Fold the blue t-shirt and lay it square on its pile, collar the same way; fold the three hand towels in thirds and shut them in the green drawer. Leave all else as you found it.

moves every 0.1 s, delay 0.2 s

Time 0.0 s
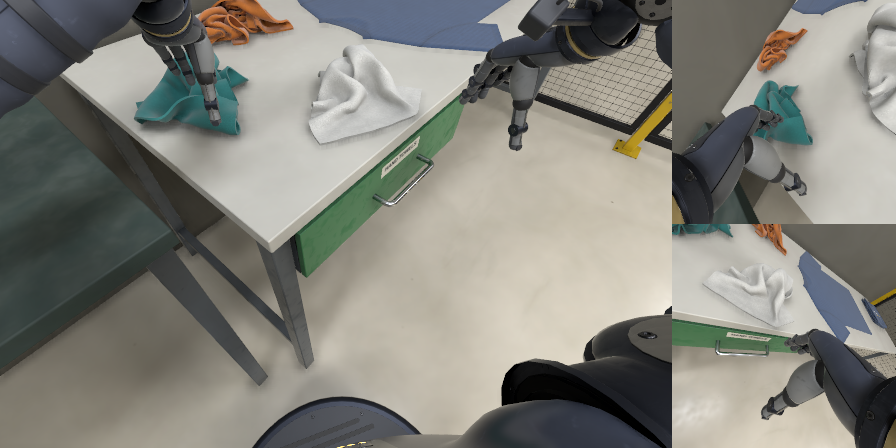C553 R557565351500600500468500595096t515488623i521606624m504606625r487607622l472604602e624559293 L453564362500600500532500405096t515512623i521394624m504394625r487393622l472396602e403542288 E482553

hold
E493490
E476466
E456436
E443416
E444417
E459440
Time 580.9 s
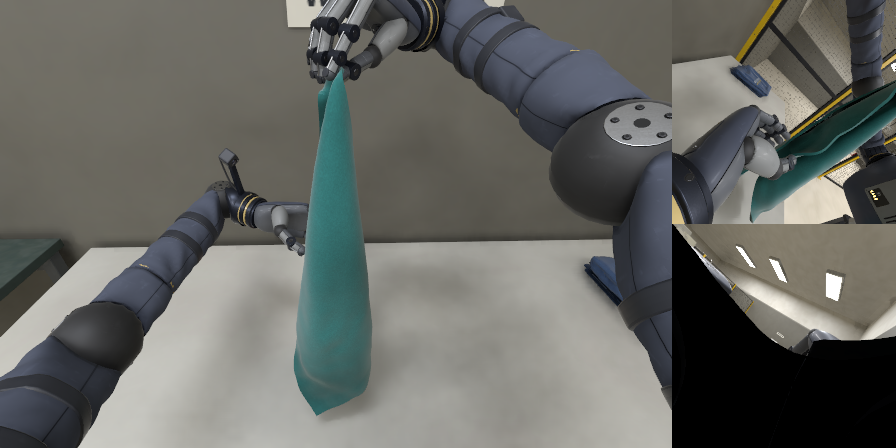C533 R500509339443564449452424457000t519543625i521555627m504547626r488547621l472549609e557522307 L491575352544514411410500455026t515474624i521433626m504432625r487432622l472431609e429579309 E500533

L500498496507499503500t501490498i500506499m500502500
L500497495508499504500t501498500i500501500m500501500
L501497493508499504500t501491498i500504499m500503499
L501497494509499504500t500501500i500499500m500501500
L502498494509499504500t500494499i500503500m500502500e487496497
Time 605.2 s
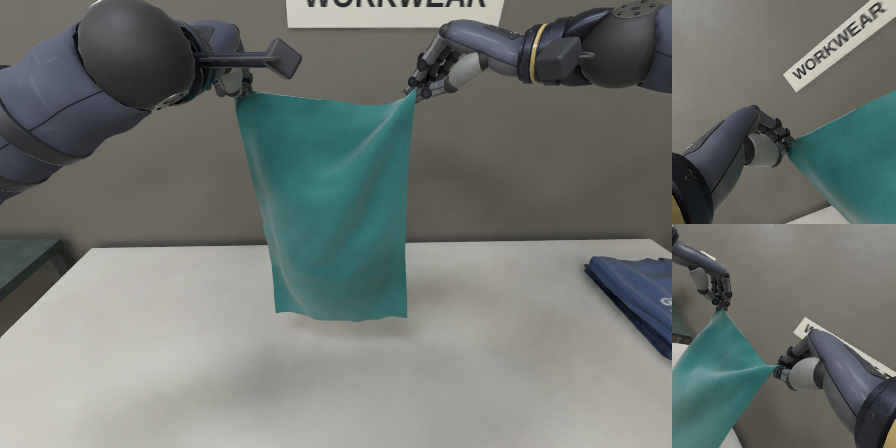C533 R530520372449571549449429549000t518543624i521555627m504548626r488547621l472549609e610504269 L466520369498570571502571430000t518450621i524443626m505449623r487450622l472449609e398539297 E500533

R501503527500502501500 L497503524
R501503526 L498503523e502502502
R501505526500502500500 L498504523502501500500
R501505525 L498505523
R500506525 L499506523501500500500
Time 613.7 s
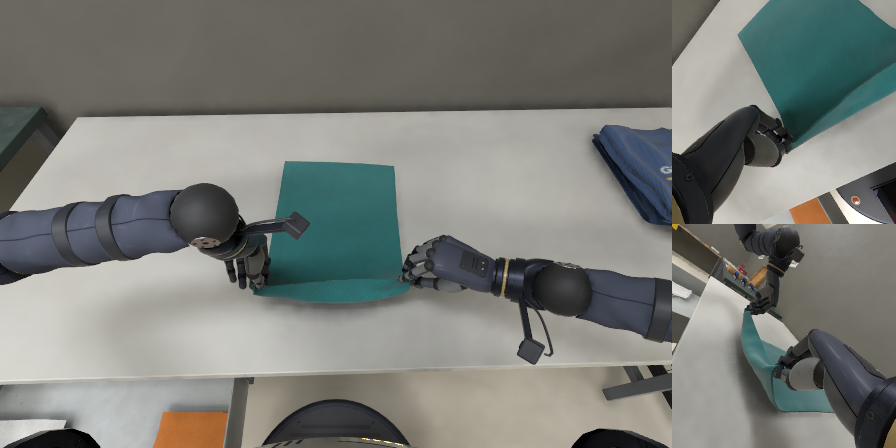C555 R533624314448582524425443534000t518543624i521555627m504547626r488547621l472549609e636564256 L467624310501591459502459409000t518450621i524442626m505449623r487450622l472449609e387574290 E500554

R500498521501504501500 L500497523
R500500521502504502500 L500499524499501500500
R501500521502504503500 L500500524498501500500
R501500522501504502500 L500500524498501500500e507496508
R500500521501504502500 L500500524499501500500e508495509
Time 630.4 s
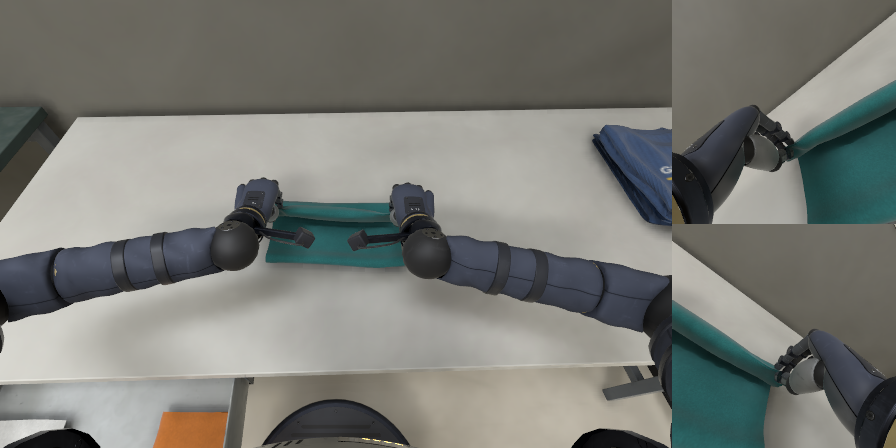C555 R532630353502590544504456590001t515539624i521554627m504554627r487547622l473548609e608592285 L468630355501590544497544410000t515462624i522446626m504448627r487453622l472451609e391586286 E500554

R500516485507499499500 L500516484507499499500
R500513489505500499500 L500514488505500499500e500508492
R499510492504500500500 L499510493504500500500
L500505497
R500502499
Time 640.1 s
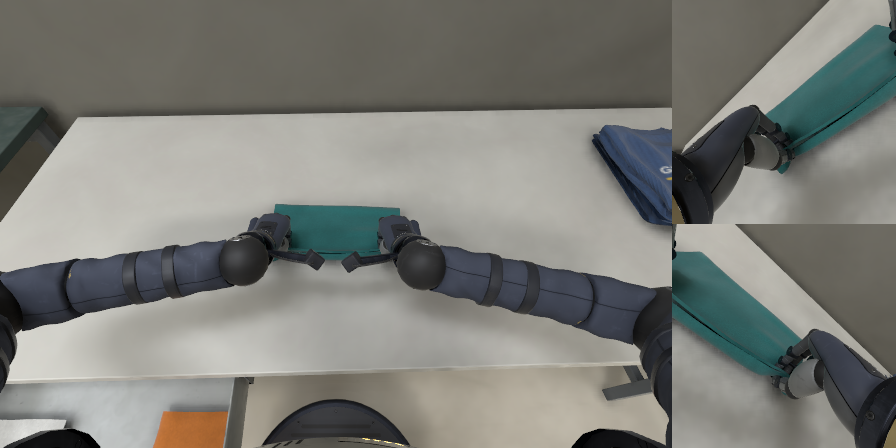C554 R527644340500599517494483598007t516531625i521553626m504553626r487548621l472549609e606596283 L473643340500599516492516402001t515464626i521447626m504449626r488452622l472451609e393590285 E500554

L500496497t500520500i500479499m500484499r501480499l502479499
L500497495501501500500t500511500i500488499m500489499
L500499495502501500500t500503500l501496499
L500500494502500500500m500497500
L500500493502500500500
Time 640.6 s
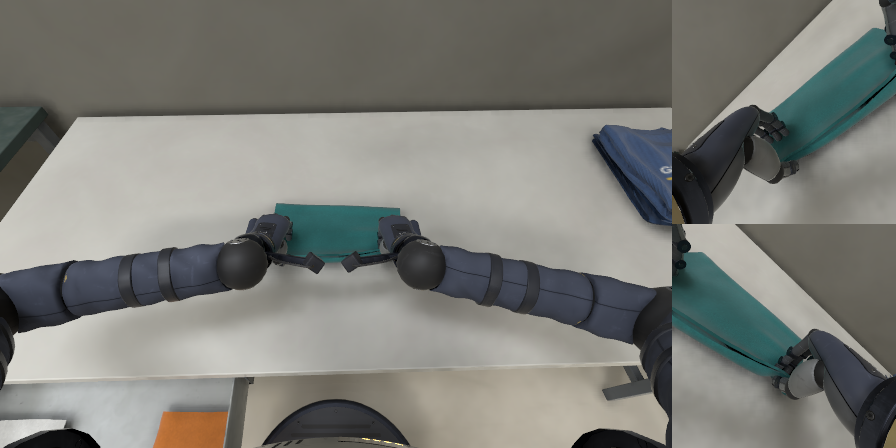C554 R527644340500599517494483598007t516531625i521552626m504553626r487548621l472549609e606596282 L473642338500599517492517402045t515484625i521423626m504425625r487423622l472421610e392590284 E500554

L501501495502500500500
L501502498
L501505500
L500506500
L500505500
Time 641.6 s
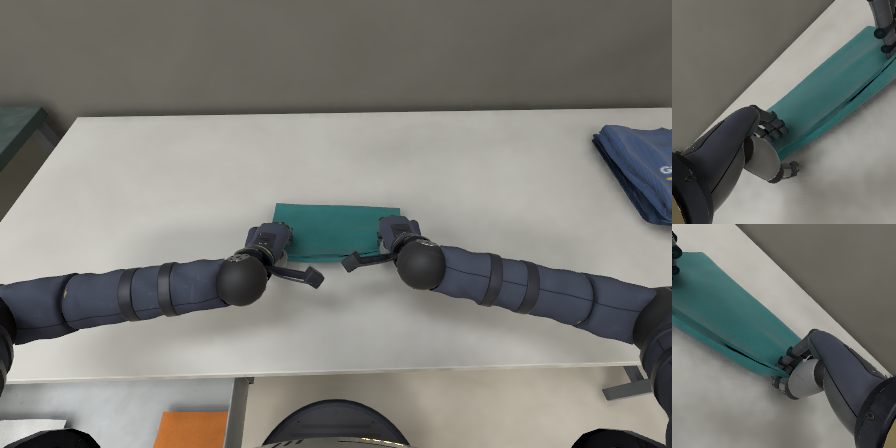C554 R527644340500599517494483598007t516531625i521552626m504553626r487548621l472549609e606596282 L473644335500598520491520402047t515484625i521422625m504422625r487422622l473420609e392592282 E500554

L500501501
L500502502
L500502502
L500502502
L500502503
hold
L500503503
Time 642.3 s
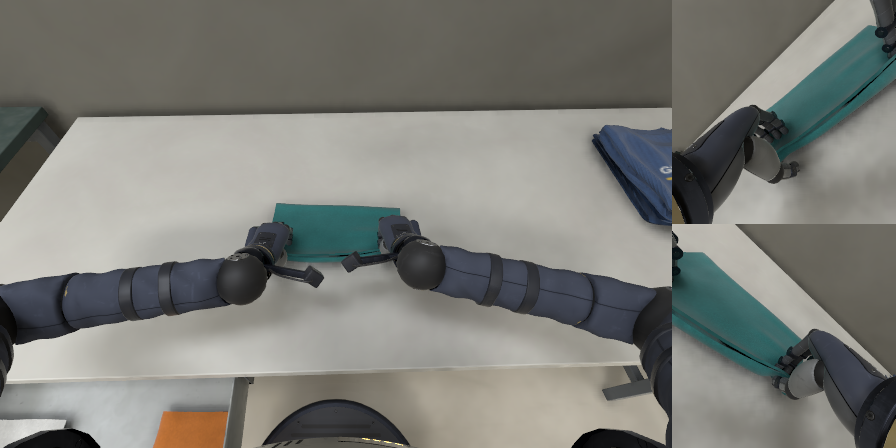C554 R527644340500599517494483598007t516531625i521552626m504553626r487548621l472549609e606596283 L473644336500598520491520402047t515485625i521422625m504422625r487422622l473420609e392592282 E500554

hold
L500502503t500499500
hold
L500502503t500498500
hold
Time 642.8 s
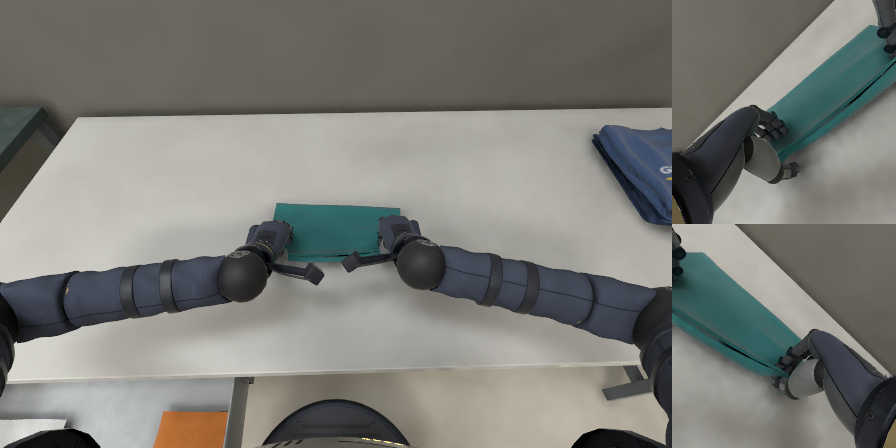C554 R527644340500599517494483598007t516531625i521552626m504553626r487548621l472549609e606596283 L473644337500598520491520402048t515485625i521422625m504422625r487422622l473420609e392592283 E500554

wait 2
Lt500494500i500505500m500505500r500506499l500505500
L499502503
L499502504i500505500m500505500r500506500l500505500
L500501504t500495500i500505500m500505500r500505500l500505500
L500501504t500496500i500505500m500505500r500505500l500505500
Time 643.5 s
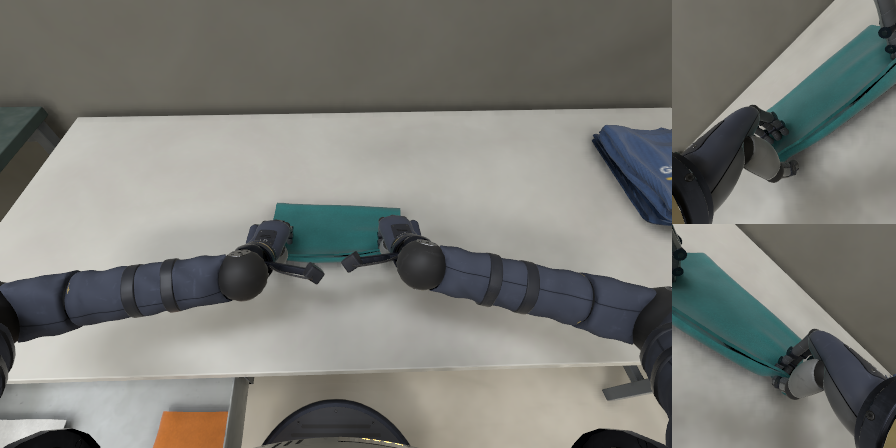C554 R527644340500599517494483598007t516531625i521552626m504553626r487548621l472549609e606596283 L473644337500598520491520402040t515481625i521426625m504426625r487427621l473423609e392592283 E500554

L500501505t500496500i500505500m500505500r500505500l500505500
L500501504t500495500i500505500m500505500r500505500l500505500
L500501504t500495500i500505500m500505500r500505500l500505500
L500502504t500495500i500505500m500505500r500505500l500505500
L500502504t500495500i500505500m500505500r500505500l500505500
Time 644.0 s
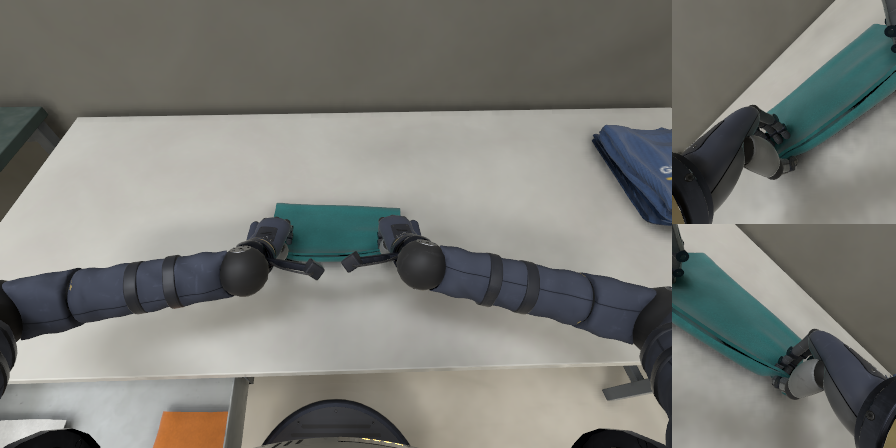C554 R527644340500599517494483598007t516531625i521552626m504553626r487548621l472549609e606596282 L473645339500598520491520402027t515475625i521433625m504433625r487434622l472431609e393592283 E500554

L500502504t500494500i499505500m500505500r500505500l500505500
L500503504t499494500i499506500m500505500r500505500l500505500
L499503503t499493499i500506500m500505500r500505500l500505500
L499503502t499492499i500507499m500505500r500505500l500505500
Lt500497499i500508499m500506500r500506500l500505500
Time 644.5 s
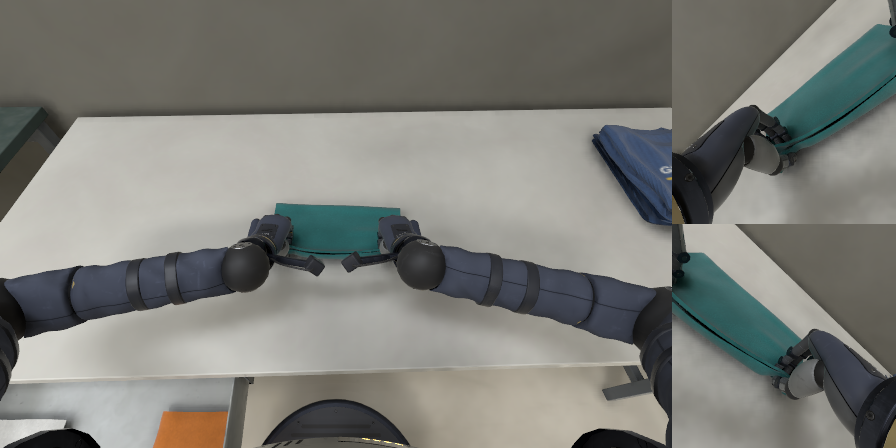C554 R527644340500599517494483598007t516531625i521552626m504553626r487548621l472549609e606596283 L473645341500598521491521403015t516470625i521439626m504440625r487441622l472439609e393592284 E500554

Li500508499m500506499r500506500l500505500
Li500508499m500501499r500506499l500505500
Li500508498r500506499l500505500
Lt500491498i499505498m500503499r501503499
Lt500487497i499506497m500505499
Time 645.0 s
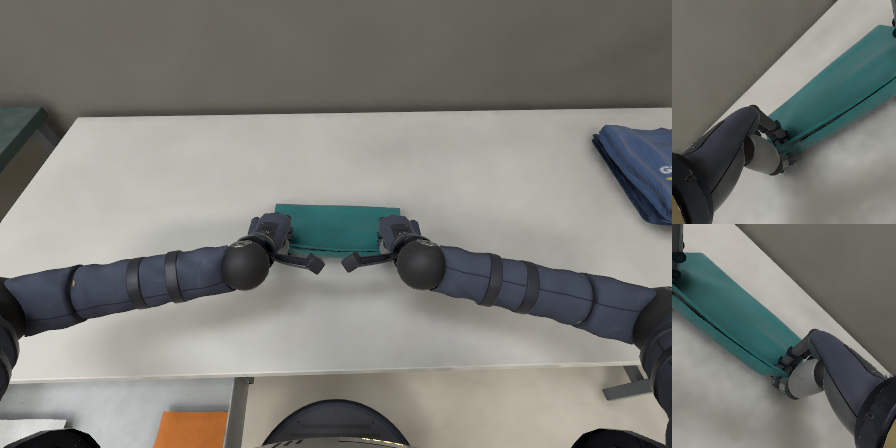C554 R527644340500599517494483598007t516531625i521552626m504553626r487548621l472549609e606596283 L473644342500598521491521403011t515470625i522445627m504443626r487449622l472446609e393592284 E500554

Lt501485496i499507497
Lr500501500
hold
Rt500515496i499491497 Lt501487496i499508497m501506498
R501502500t501525491i498485494m501492497 L499501500t502476491i498514494m501508496
R501498501498501500500t503537483i498478490m501489494 L499496500t504465483i498521490m501512494
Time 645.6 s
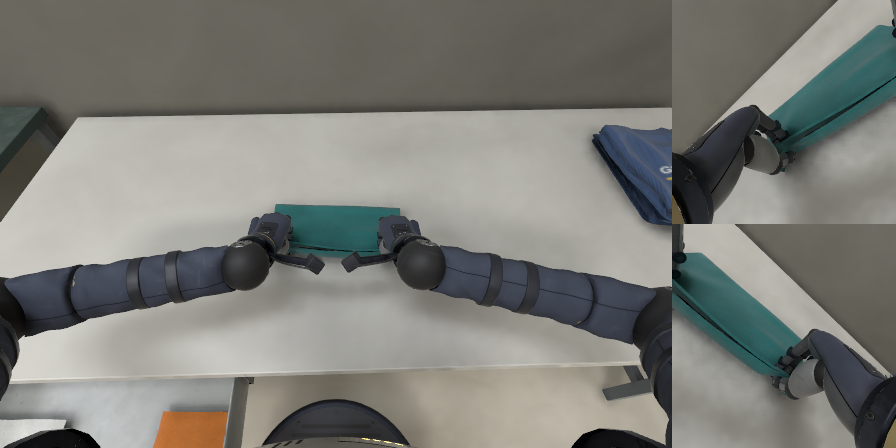C554 R527644340500599517494483598007t516531625i521552626m504553626r487548621l472549609e606596283 L473644342500598521491521403008t516467625i521445626m504443626r487451622l472450609e393592284 E500554

R501492502t504541479i498476488m501487493 L500490502t504462480i498522489m501513493
R501485503499502499500 L500485503500501501500
R501482503t505541479i498476488 L500482503t504464481i498522489
R500481503499501500500m502487494 L500481503500501500500t504464481i497523489m499513494r500502499l500501500
R501482505499501500500i497476488 L500481504m499513494
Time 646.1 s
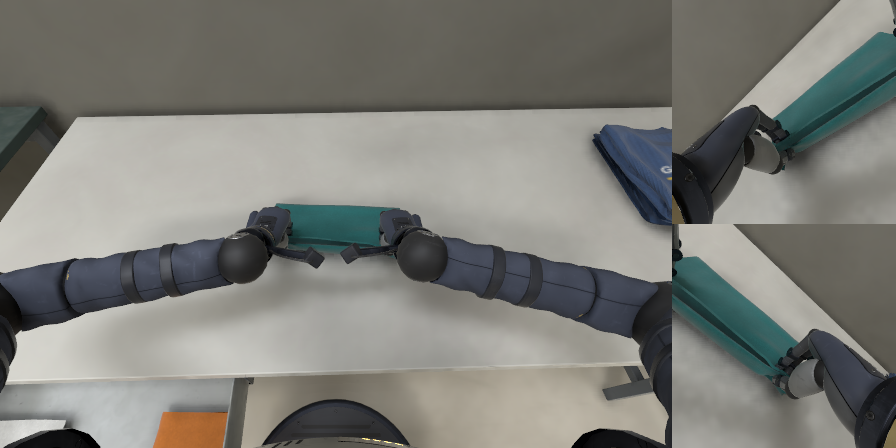C555 R527639340501599515496485599004t516533624i521551626m503551625r487548621l472549609e606595283 L473639342500598521490520403003t517463624i522446626m505444626r487451622l472450609e393590284 E500554

R501482506 L501482504499500500500e499489507
R502482506499500500500t504541479 L502481505499500500500t504463481i497524489
R502482507i497475488 L502482506499500500500m502513494
R502482507499500500500m501487493 L502482506499500500500
R503482507t504542479e502488508 L503482506498500500500t504462480i497525488
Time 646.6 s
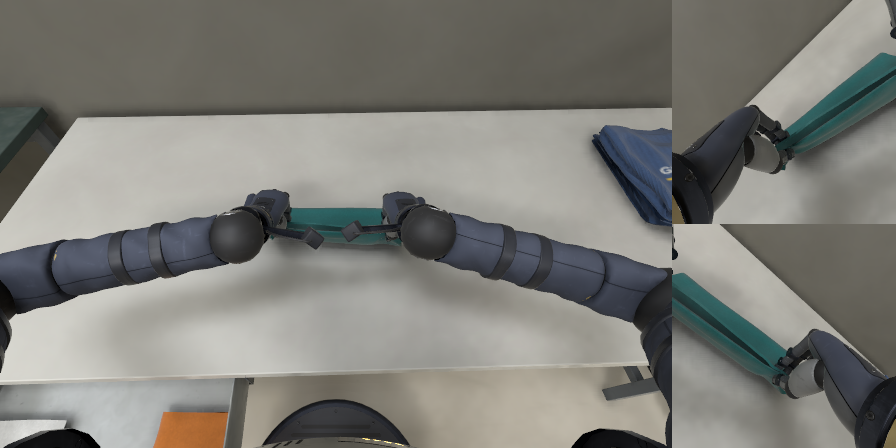C555 R528630343501599513497487599003t516533625i522551626m504551626r487548621l472549609e606592287 L473629345500598520490519402003t516463624i522446626m503445626r487452621l472451609e393586288 E500554

R503482506499499500500i497476488 L503483506m500514493
R504483506498499500500 L504483506499499500500
R505483505 L504482504
R505483503499500500500 L504482503499500500500
R505482503499500500500 L505483502
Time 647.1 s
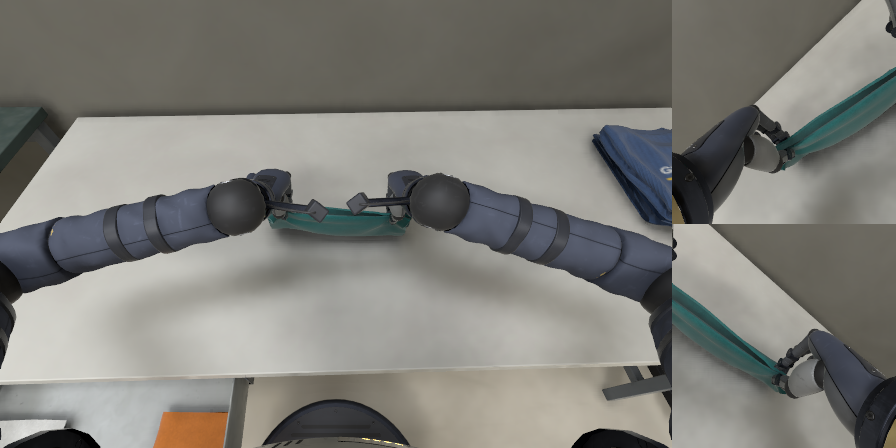C555 R530620347500599511496489599003t517532625i522550626m509551626r487548621l472549609e607586290 L475620348500599517491517402002t516464624i521446626m505446626r487452621l472451609e394582292 E500554

R506483503 L506483502499500500500
R507482503499500500500 L508483502e507491511
R508483502 L509483502499500500500
R509483501499500500500 L509483501498499500500
R510483501 L509483501
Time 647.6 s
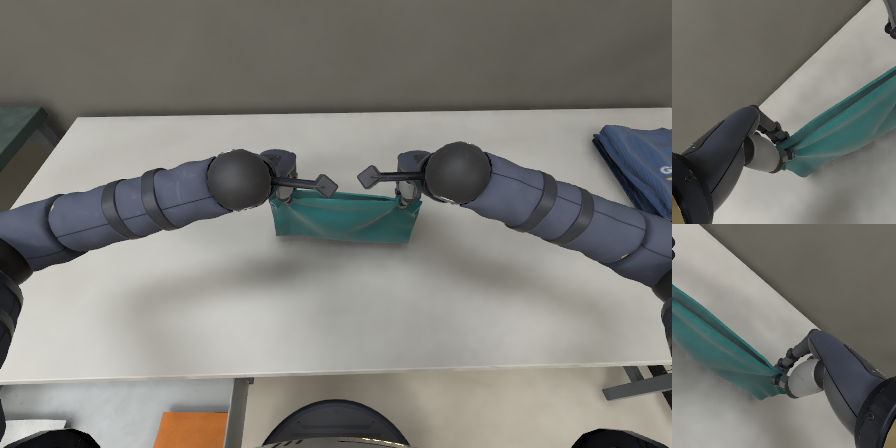C555 R533610348500600509496491600003t517532625i522550626m508551626r487548621l472549609e608581292 L479610349500599516490516402002t516464624i521446626m504446626r487452621l472451609e398578297 E500554

R509486501499499500500 L508486501499500500500
R506490501 L506490500
R503494501499500500500 L504495500
R501498500
L500499500
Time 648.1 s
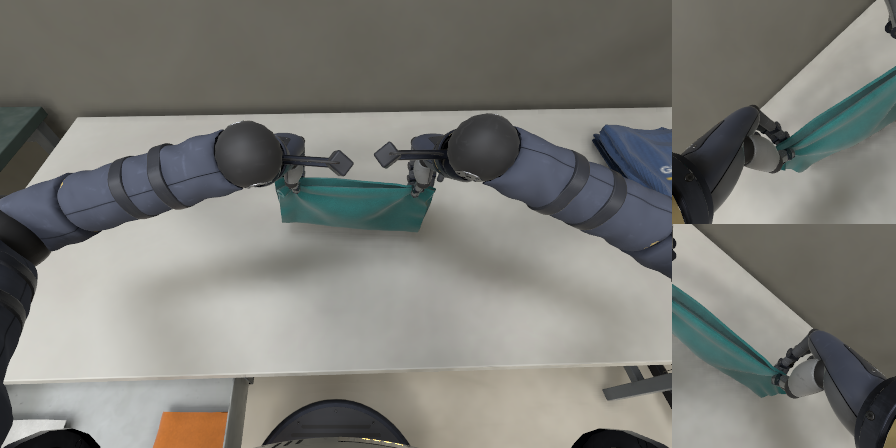C555 R537603349500600508495492600003t517532625i522550626m508551626r487548621l472549609e611577291 L483603349500599513491513401002t516464624i521446626m504446626r487452621l472451609e402575302 E500554

hold
hold
hold
hold
hold
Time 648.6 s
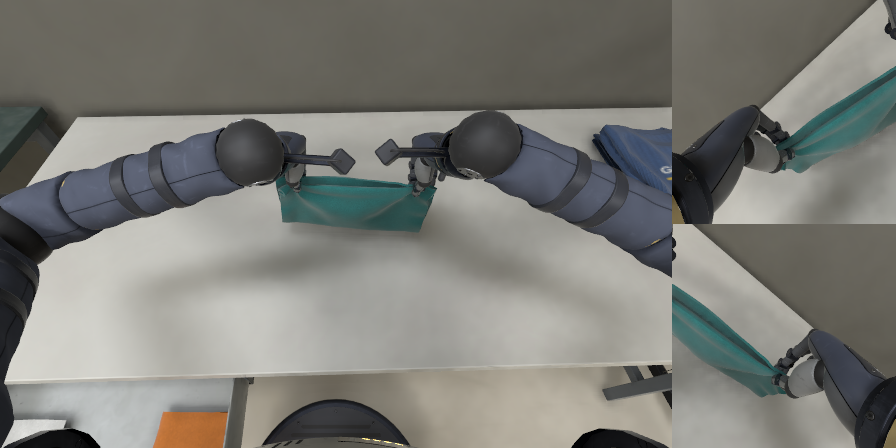C555 R537603349500600507496493600003t517532625i522550626m508551626r487548621l472549609e611577292 L483602350500599513491513401002t516464624i521446626m504446626r487452621l472451609e403575302 E500554

hold
hold
hold
hold
hold
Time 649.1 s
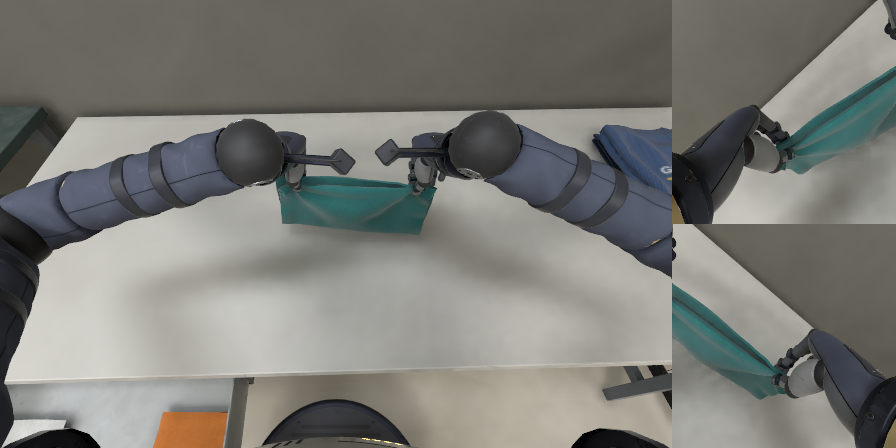C555 R537603349500600507496493600003t517532625i522550626m508551626r487548621l472549609e611577292 L483602350500599513491513401002t516464624i521446626m504446626r487452621l472451609e403575302 E500554

hold
hold
hold
B500500503
B500500509
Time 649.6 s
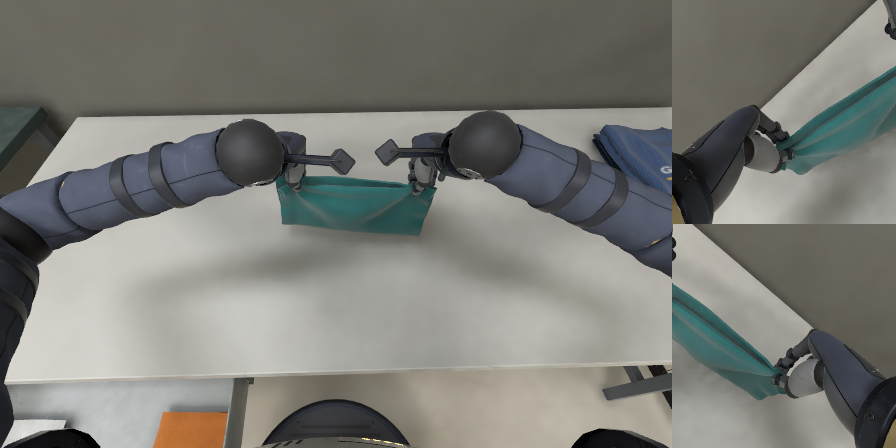C555 R537603349500600507496493600003t517532625i522550626m508551626r487548621l472549609e611577292 L483603350500599513491513401002t516464624i521446626m504446626r487452621l472451609e403575302 E500554

B500500517
B500500524
L498500500 B500500531
B500500537
R499500500 B500500542
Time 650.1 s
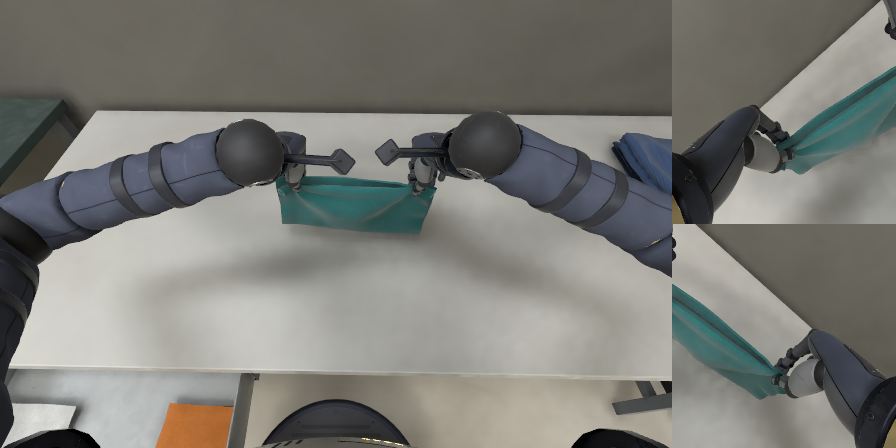C555 R537603349500600507496493600003t518533625i522550626m508550626r487548621l472549609e611577292 L483603350500599513491513401002t516464624i521446626m504446626r487452621l472451609e403575302 E500554

B500500548
B500500554
L499500499 B500500559
R499499500 B500500563
B500500568
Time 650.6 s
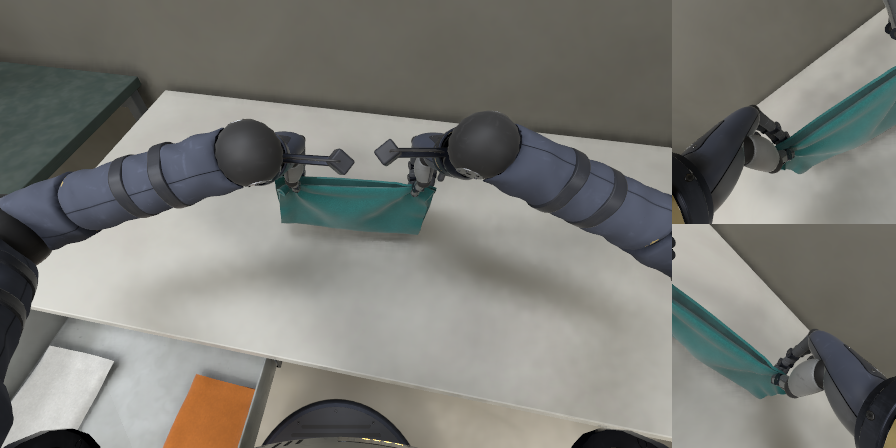C555 R537603349500600507496493600003t518533625i522550626m508550626r487548621l472549609e611577292 L483603349500599513491513401002t516464624i521447626m504445626r487452621l472451609e402575302 E500554

L499499500 B500500572
B500500575
B500500577
B500500580
B500500582
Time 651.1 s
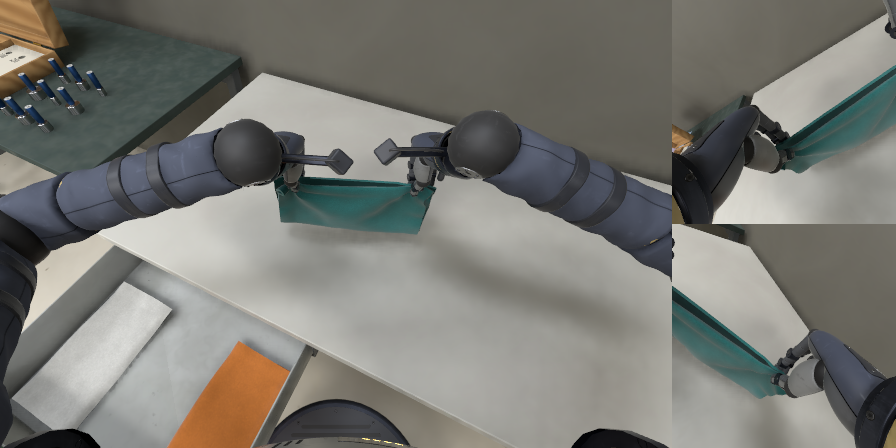C555 R537603349500600507496493600003t519533625i522551626m508550626r487548621l472549609e613577288 L482603349500599513491513401002t515464624i521447626m505445626r487452621l472451609e405575305 E500554

R499500499 B500500583
B500500583
B500500584
B500500583
B500500582
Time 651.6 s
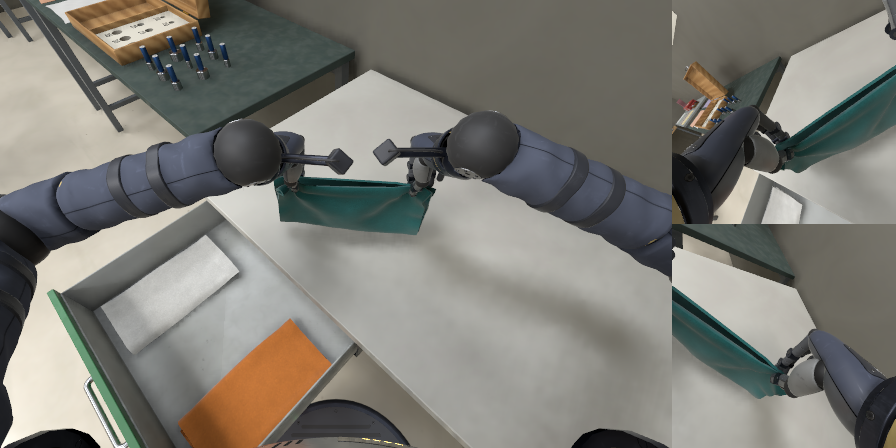C555 R537603349500600507496493600002t520533625i522551626m508549625r487548621l472549609e611577292 L482603350500599513491513401002t514463624i521447626m505445626r487452622l472451609e402575302 E500554

B500500580
B500500578
B500500576
Rt500542479 Lt506461480 B500500572
R501499500 B500500568
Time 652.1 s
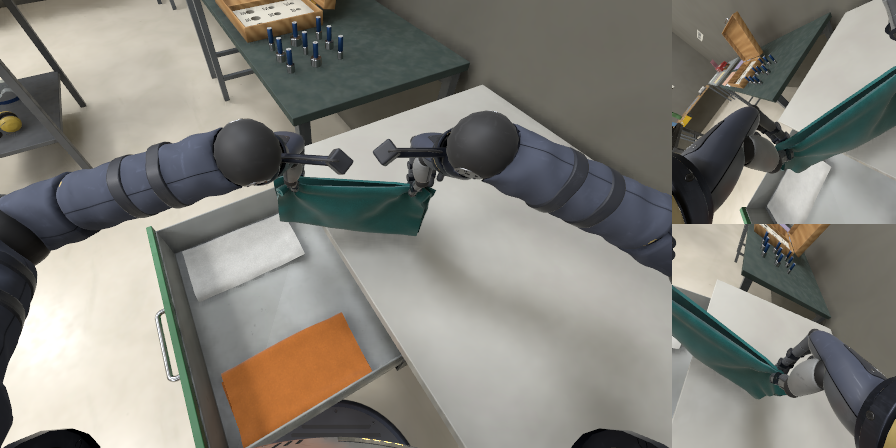C555 R537603349500600507496493600002t521533625i522551626m508549625r487548621l472549609e613577289 L482602350500599513491513401002t514463624i521447626m505445627r487452622l472451609e405575304 E500554

Lm500515493 B500500564
Li498524488 B500500559
Lt507461479 B500500554
R501500499 Lt507460479i498525488 B500500548
B500500543
